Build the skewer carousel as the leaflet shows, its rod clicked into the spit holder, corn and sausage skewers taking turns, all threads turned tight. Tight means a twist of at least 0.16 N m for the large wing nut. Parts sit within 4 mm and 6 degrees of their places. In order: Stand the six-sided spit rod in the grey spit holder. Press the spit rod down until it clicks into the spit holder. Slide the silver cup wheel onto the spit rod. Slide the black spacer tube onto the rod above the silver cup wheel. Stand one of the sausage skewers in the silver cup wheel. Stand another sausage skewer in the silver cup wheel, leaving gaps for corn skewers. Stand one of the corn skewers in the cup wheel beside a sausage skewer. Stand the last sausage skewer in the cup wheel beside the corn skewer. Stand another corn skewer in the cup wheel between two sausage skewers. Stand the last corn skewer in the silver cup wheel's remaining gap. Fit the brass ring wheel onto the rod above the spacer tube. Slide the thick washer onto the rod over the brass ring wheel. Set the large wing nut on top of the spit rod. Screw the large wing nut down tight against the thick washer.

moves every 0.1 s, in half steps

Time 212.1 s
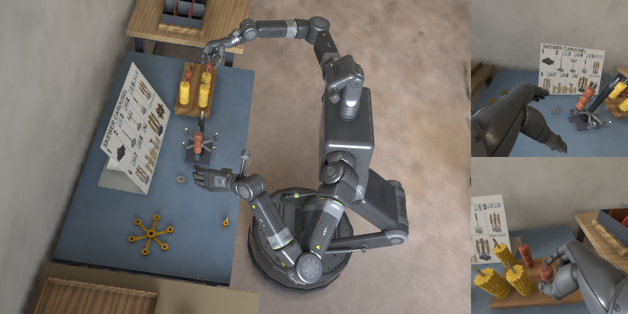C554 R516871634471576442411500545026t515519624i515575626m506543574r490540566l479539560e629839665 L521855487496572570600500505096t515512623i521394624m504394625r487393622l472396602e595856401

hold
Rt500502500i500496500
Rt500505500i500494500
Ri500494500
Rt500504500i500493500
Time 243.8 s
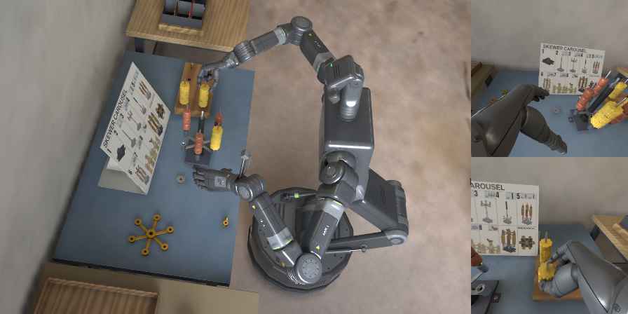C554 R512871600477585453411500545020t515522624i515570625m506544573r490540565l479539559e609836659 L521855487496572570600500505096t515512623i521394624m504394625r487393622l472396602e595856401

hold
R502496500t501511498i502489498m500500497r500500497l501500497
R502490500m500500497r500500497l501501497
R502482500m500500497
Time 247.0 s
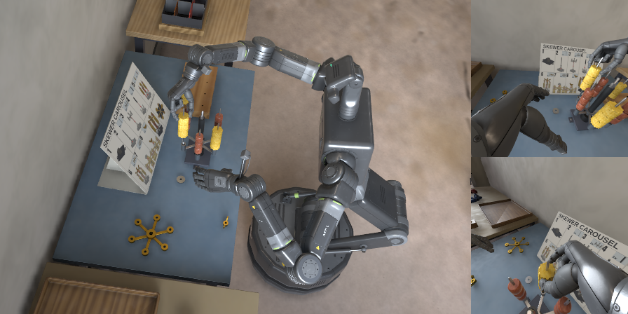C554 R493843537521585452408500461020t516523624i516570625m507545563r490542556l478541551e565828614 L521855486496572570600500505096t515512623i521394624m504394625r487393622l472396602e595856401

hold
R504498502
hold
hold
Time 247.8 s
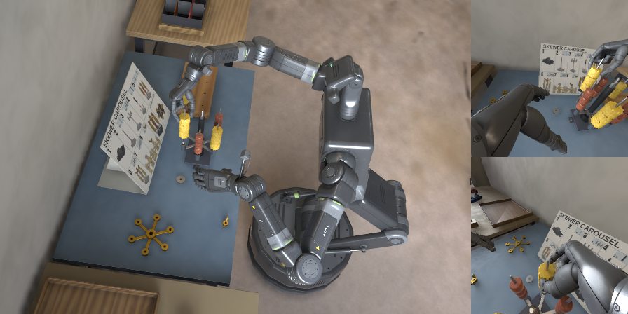C554 R493844537521585452408501460020t516523624i516570625m507545563r490542556l478541551e565829614 L521855486496572570600500505096t515512623i521394624m504394625r487393622l472396602e595856401

hold
hold
R502496502
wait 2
R502500504
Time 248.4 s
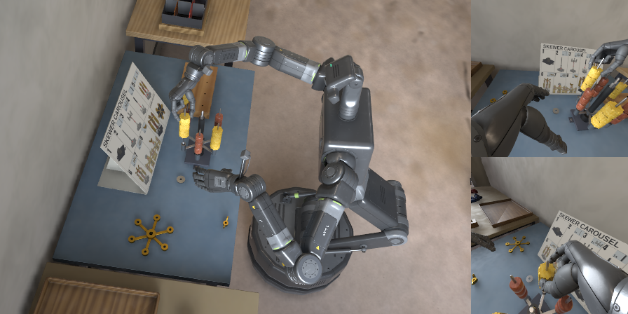C554 R493843537521585452408501460020t516523624i516570625m507545563r490542556l478541551e565829615 L521855486496572570600500505096t515512623i521394624m504394625r487393622l472396602e595856401

R500506504
R500516506
R500522504
R500526504
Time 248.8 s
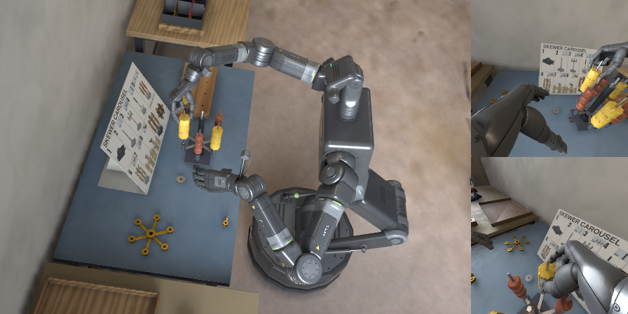C554 R493846537521585452408501460020t516523624i516570625m507545563r490542556l478541551e565830615 L521855486496572570600500505096t515512623i521394624m504394625r487393622l472396602e595856401

R502526502
R502528502
R502526500
R502522500
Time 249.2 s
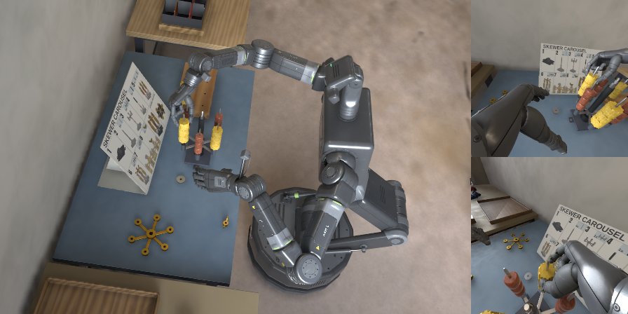C554 R493852537521585452408501460020t516523624i516570625m507545563r490542556l478541551e565834616 L521855486496572570600500505096t515512623i521394624m504394625r487393622l472396602e595856401

R502514500
hold
hold
hold
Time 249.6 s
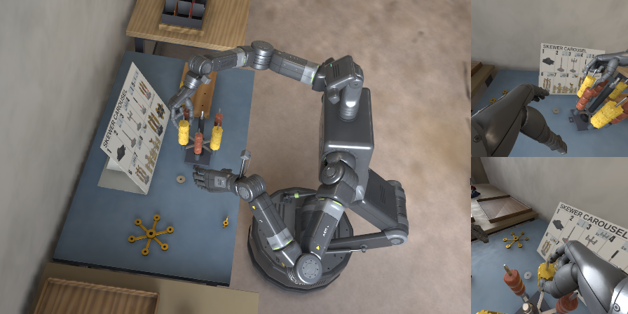C554 R493855537521585452408501460020t516523624i516570625m507545563r490542556l478541551e565835616 L521855486496572570600500505096t515512623i521394624m504394625r487393622l472396602e595856401

hold
hold
R504496502
hold
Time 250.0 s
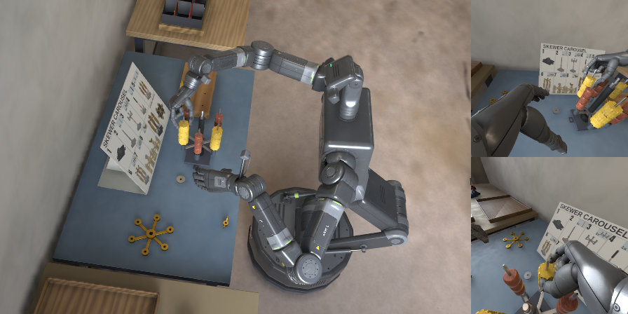C554 R493855537521585452408501460020t516523624i516570625m507545563r490542556l478541551e565835616 L521855486496572570600500505096t515512623i521394624m504394625r487393622l472396602e595856401

hold
hold
R502498502t500509498i500491498
R502500502t500503499i500497499
R502498502t500499500i500501500
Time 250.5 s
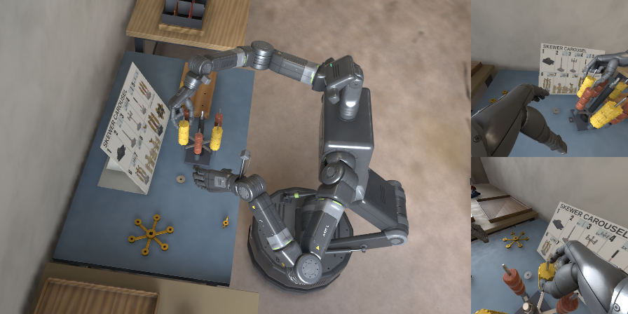C554 R493855537521585452408501460020t516523624i515570625m507545563r490542556l478541551e566835616 L521855486496572570600500505096t515512623i521394624m504394625r487393622l472396602e595856401

R502494502t500499500
R502486502t500498500i500502500e500490498
R502476502t500498500i500502500e502480500
R502462506500502502500t500495500i500505500m500500501r500500501l500500501e500476500
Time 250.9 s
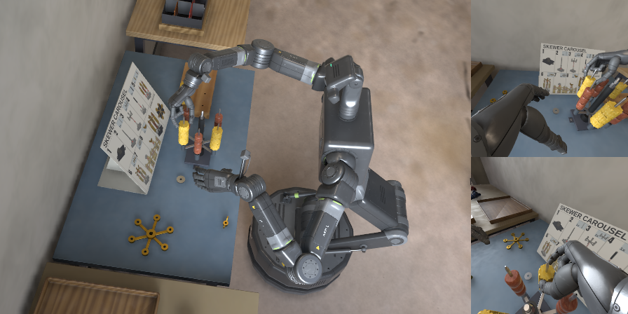C554 R493852537521585451408500460024t516520624i515573625m507545563r490542556l478541551e566834616 L521855486496572570600500505096t515512623i521394624m504394625r487393622l472396602e595856401

R503448514500504502500t500495500i500505500m500499505r500500503
R503444530498510500500i500504500m500499506r500499503l501498505
R502446550496516500500m500500506r500498507l500499503
R503458574496524500500t500498500i500502500m500500506r500499505l501497504
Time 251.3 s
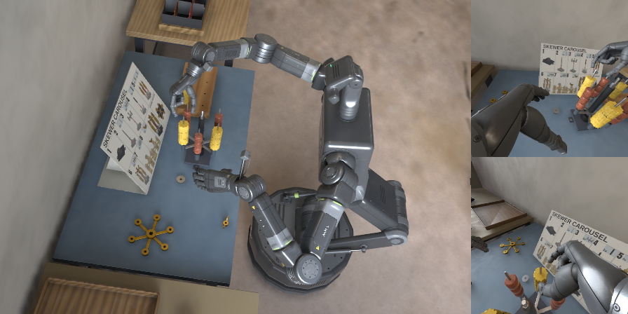C554 R493843542518584449406500466030t516516624i515578625m507544568r490541560l478540555e567829619 L521855486496572570600500505096t515512623i521394624m504394625r487393622l472396602e595856401

R502466590496530500500m500500505l501498503
R503476604494536500500m500499504r500500502l501499503e543490570
R501484610492538500500r500500502e551494574
R503500612492540500500r500500502
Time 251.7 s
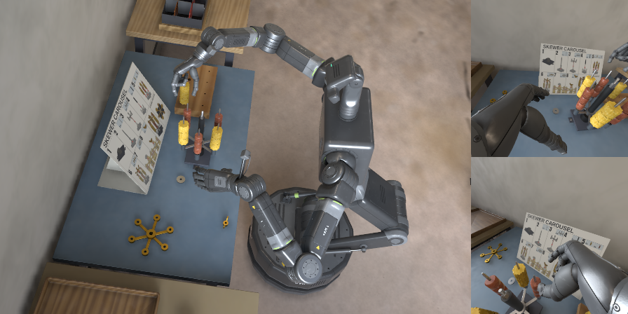C554 R492838564503582443400498492032t516515624i515579625m507543574r490540565l479538558e576827633 L521855486496572570600500505096t515512623i521394624m504394625r487393622l472396602e595856401

R503518608494540500500l500500501
R503536604494540500500
R503548600494538500500l500500501
R504560596494538500500
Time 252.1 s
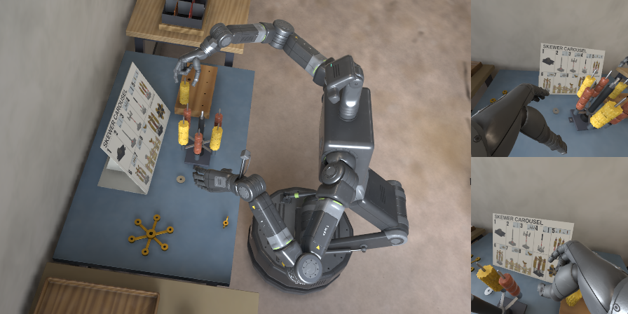C554 R492846584487579441402498519032t516514624i515579625m507543574r490541566l478538559e586831645 L521855486496572570600500505096t515512623i521394624m504394625r487393622l472396602e595856401

R504566592494538500500
R504566580494534500500e546522534
R501566568496530500500
R502562548496522500500
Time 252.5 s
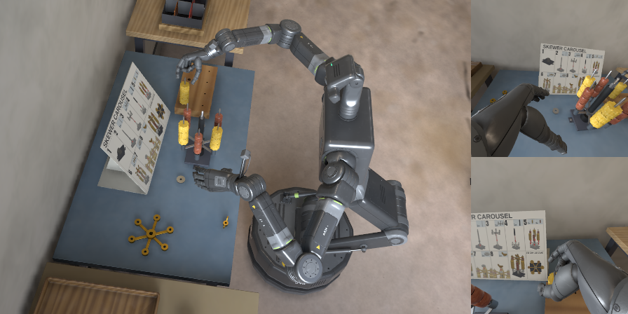C554 R492859599474577442409499540032t516514624i515579625m507543574r490541566l478539559e596836652 L522854487496572570600500505096t515512623i521394624m504394625r487393622l472396602e595856401

R502562534498514500500
R501552518498508500500
R502540508
R502526500
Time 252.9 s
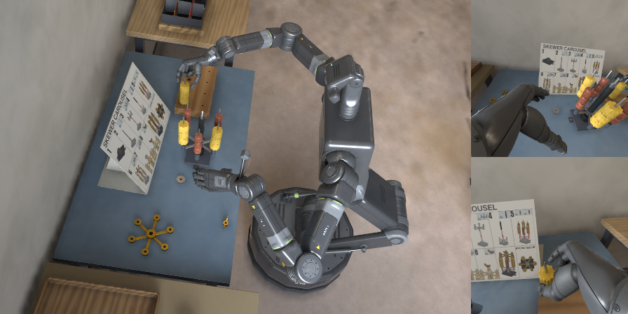C554 R492869602471576443411500545032t516514624i515579625m507543574r490541566l478539559e599841654 L521855487496572570600500505096t515512623i521394624m504394625r487393622l472396602e595856401

R502514500
R502506500
hold
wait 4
R502498498
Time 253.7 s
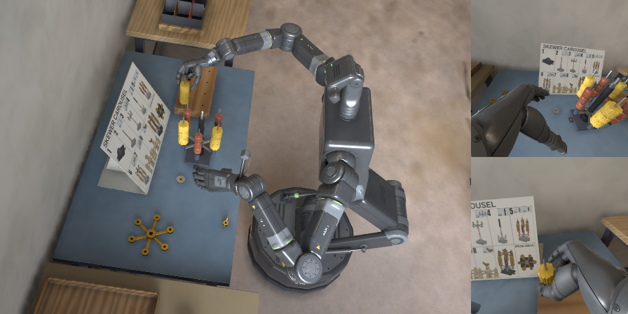C554 R492871602471577443411500545032t516514624i515579625m507543574r490541566l478539559e599841654 L521855487496572570600500505096t515512623i521394624m504394625r487393622l472396602e595856401

hold
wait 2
R502496500t500503500i500497500
Rt500505500i500495500
hold
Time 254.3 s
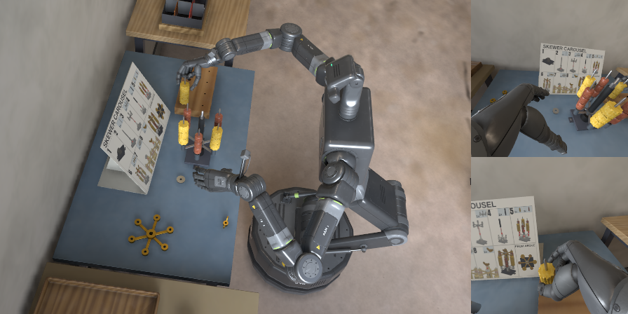C554 R492870602471577443411500545029t516516624i515577625m507543574r490541566l478539559e599841654 L521855487496572570600500505096t515512623i521394624m504394625r487393622l472396602e595856401

R502498500t499504500i500495500
Rt499504500i500495500
hold
Rt500504500i500495500
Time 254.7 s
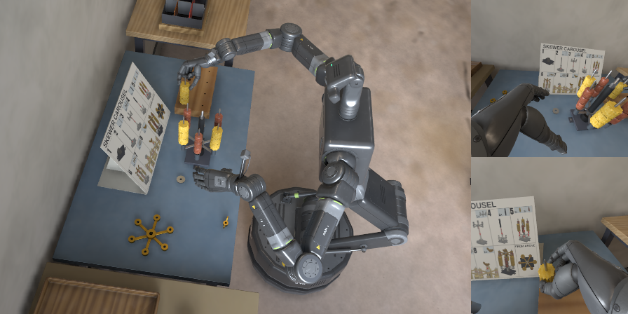C554 R492870602471577443411500545022t515521624i515572625m507543574r490541566l478539559e599841654 L521855487496572570600500505096t515512623i521394624m504394625r487393622l472396602e595856401

Rt501500500i500499500
Rt500504499i500495499
Rt501509498i501492498m500500497r500500497l501501498
Rt500512498i501489498
Ri501490498m500500497r500500497l501501497
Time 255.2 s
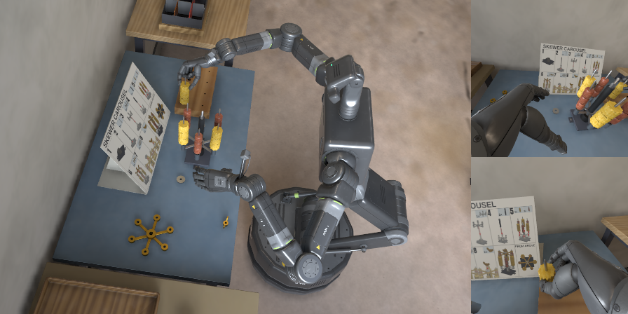C554 R492871602471577443411500545019t515522624i515570625m507543572r490541564l479539558e599842654 L521855487496572570600500505096t515512623i521394624m504394625r487393622l472396602e595856401

R502492500i501489498m500500497r500500497l501500497
R502484500m500500497
R500474500t501511498m500500497r500500497l500500498
R502462500m500500497r500500497l500500498
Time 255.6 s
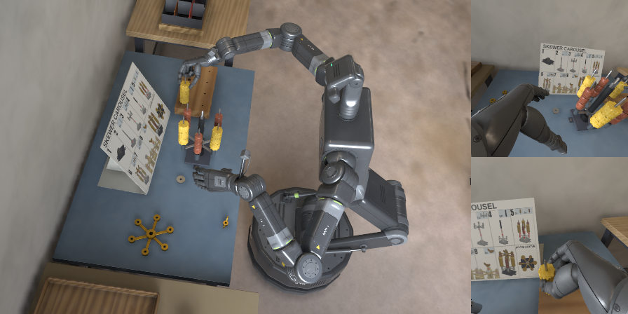C554 R492869602471577443411500545019t514522624i515569625m507543568r490540561l479539555e599841654 L521855487496572570600500505096t515512623i521394624m504394625r487393622l472396602e595856401

R502442500e494474498
R504420498500498500500m500500497r500501497l500501498e494466498
R506414492e490464494
R511420481502494500500
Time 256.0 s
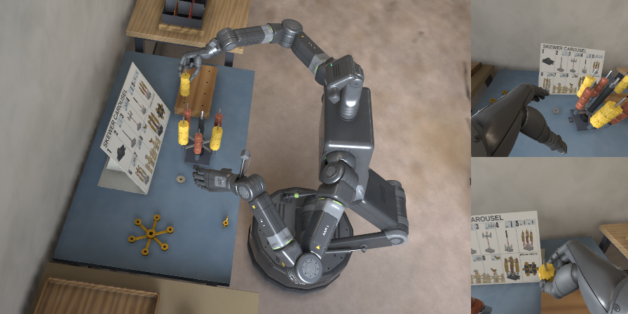C554 R492856601471577442410500544019t514523624i515570625m507543565r490541558l479540552e598835653 L521855487496572570600500505096t515512623i521394624m504394625r487393622l472396602e595856401

R518432465500492500500m500501498r500501499l500501499
R526446451500488500500
R533462432500484500500
R540474420500480500500m500501499r500501499l500501499
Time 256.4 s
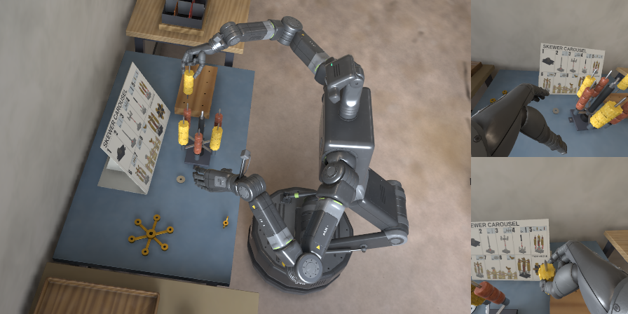C554 R496845592476577441407500538020t514523624i515570625m507544563r490542557l478541551e596832652 L521855487496572570600500505096t515512623i521394624m504394625r487393622l472396602e595856401

R548486408500476500500
R550492402500474500500e483494489
R548496406500476500500e481492487
R542496416500480500500
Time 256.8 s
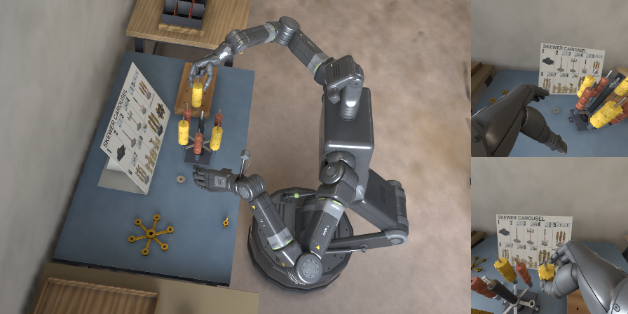C554 R504844576484577438403500524020t515523624i515570625m507545562r490543556l478542551e592830650 L521855487496572570600500505096t515512623i521394624m504394625r487393622l472396602e595856401

R535496430498482500500
R530496447498486500500
R520498465500490500500
R513498477500494500500
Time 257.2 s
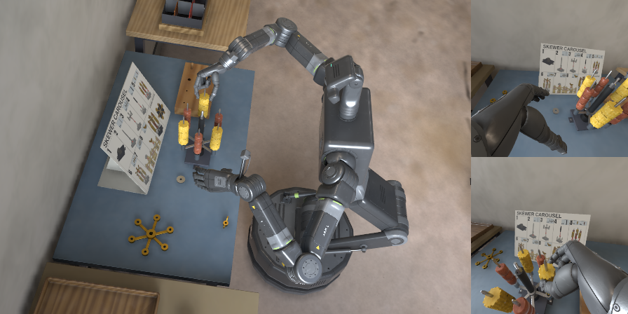C554 R511844562492577437401500513020t515523624i515570625m507545562r490543556l478542551e589830647 L521855486496572570600500505096t515512623i521394624m504394625r487393622l472396602e595856401

hold
R504498498
hold
hold
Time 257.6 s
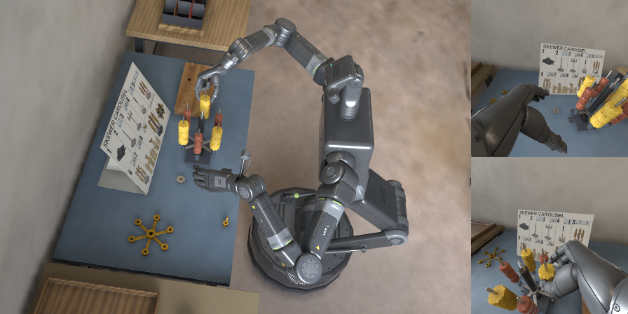C554 R512844561493577436401500512020t515523624i515570625m507545562r490543556l478542551e589831647 L521855486496572570600500505096t515512623i521394624m504394625r487393622l472396602e595856401

hold
R502502500
R504510500
R504522500
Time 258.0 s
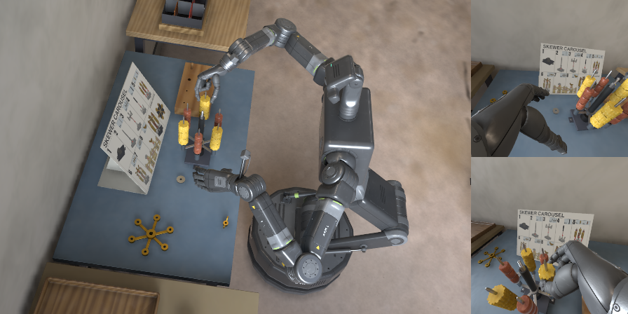C554 R512844561493577436401500512020t515523624i515570625m507545562r490543556l478542551e589831647 L521855486496572570600500505096t515512623i521394624m504394625r487393622l472396602e595856401

R504530502
R502536502
R500534502
R500528502
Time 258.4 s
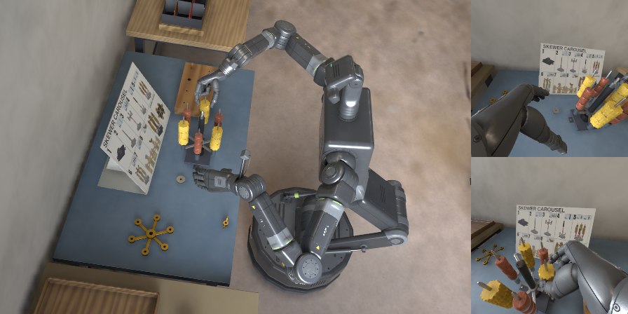C554 R512852561493577436401500512020t515523624i515570625m507545562r490543556l478542551e590834648 L521855486496572570600500505096t515512623i521394624m504394625r487393622l472396602e595856401

R502518502
R502508500
hold
hold
